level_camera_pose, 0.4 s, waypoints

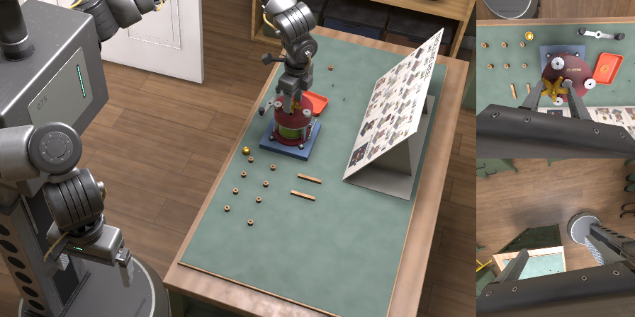R -233 960 569, 0 100 0, -96 0 27, 110. L 172 1235 1275, 0 100 0, 57 0 82, 47. Base. Camera 1418, 1 76 65, 100 -2 0
R442740392500600500404500527110 L543809569500600500557500582047 B500500500

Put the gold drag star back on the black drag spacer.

R442740392500600500404500526110 L543809568500600500600500501039
